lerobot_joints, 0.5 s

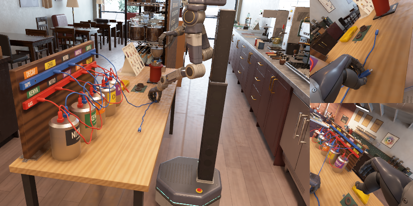R joints -5 -21 68 128 87 -96 -57, 290 -274 397, 37 30 -88, 78 41 47, 26, tips 15 26 124, 21 67 125, 4 67 125, -13 68 121, -27 70 109. L joints -28 -5 -20 65 -5 -19 12, 299 -73 22, -1 -11 -99, -76 65 -7, 18, tips 15 -30 125, 21 -63 125, 4 -64 125, -12 -64 121, -28 -66 109. Torso joints 826. Base. Camera 74 1739 734, 12 -92 -37, -99 -15 4
{"right_j1.pos": -4.5, "right_j2.pos": -20.9, "right_j3.pos": 67.6, "right_j4.pos": 128.0, "right_j5.pos": 86.9, "right_j6.pos": -96.0, "right_j7.pos": -56.5, "right_grip.pos": 27, "right_thumb_x.pos": 15.1, "right_thumb_y.pos": 26.2, "right_thumb_z.pos": 124.0, "right_index_x.pos": 20.7, "right_index_y.pos": 67.4, "right_index_z.pos": 125.1, "right_middle_x.pos": 3.6, "right_middle_y.pos": 67.2, "right_middle_z.pos": 125.3, "right_ring_x.pos": -12.6, "right_ring_y.pos": 68.3, "right_ring_z.pos": 121.3, "right_little_x.pos": -27.4, "right_little_y.pos": 69.7, "right_little_z.pos": 109.3, "left_j1.pos": -27.7, "left_j2.pos": -5.3, "left_j3.pos": -19.5, "left_j4.pos": 65.4, "left_j5.pos": -4.9, "left_j6.pos": -19.1, "left_j7.pos": 11.6, "left_grip.pos": 19, "left_thumb_x.pos": 14.9, "left_thumb_y.pos": -29.9, "left_thumb_z.pos": 124.5, "left_index_x.pos": 21.1, "left_index_y.pos": -63.0, "left_index_z.pos": 125.0, "left_middle_x.pos": 4.2, "left_middle_y.pos": -63.6, "left_middle_z.pos": 125.4, "left_ring_x.pos": -12.4, "left_ring_y.pos": -64.3, "left_ring_z.pos": 121.5, "left_little_x.pos": -27.7, "left_little_y.pos": -65.7, "left_little_z.pos": 108.8, "t1.pos": 825.9, "forward.pos": 0.0, "left.pos": 0.0, "turn_left.pos": 0.0}

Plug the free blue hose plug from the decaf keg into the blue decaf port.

{"right_j1.pos": -4.7, "right_j2.pos": -20.8, "right_j3.pos": 67.7, "right_j4.pos": 127.9, "right_j5.pos": 86.8, "right_j6.pos": -96.1, "right_j7.pos": -56.4, "right_grip.pos": 28, "right_thumb_x.pos": 15.0, "right_thumb_y.pos": 26.3, "right_thumb_z.pos": 124.0, "right_index_x.pos": 20.8, "right_index_y.pos": 67.9, "right_index_z.pos": 125.1, "right_middle_x.pos": 4.3, "right_middle_y.pos": 67.2, "right_middle_z.pos": 124.6, "right_ring_x.pos": -12.6, "right_ring_y.pos": 68.6, "right_ring_z.pos": 121.3, "right_little_x.pos": -27.4, "right_little_y.pos": 69.9, "right_little_z.pos": 109.3, "left_j1.pos": -27.5, "left_j2.pos": -5.4, "left_j3.pos": -19.7, "left_j4.pos": 63.4, "left_j5.pos": -5.5, "left_j6.pos": -17.1, "left_j7.pos": 12.1, "left_grip.pos": 19, "left_thumb_x.pos": 14.8, "left_thumb_y.pos": -30.0, "left_thumb_z.pos": 124.5, "left_index_x.pos": 21.1, "left_index_y.pos": -62.9, "left_index_z.pos": 125.0, "left_middle_x.pos": 4.2, "left_middle_y.pos": -63.5, "left_middle_z.pos": 125.5, "left_ring_x.pos": -12.4, "left_ring_y.pos": -64.4, "left_ring_z.pos": 121.5, "left_little_x.pos": -27.8, "left_little_y.pos": -65.6, "left_little_z.pos": 108.8, "t1.pos": 825.8, "forward.pos": 0.1, "left.pos": 0.2, "turn_left.pos": 0.0}
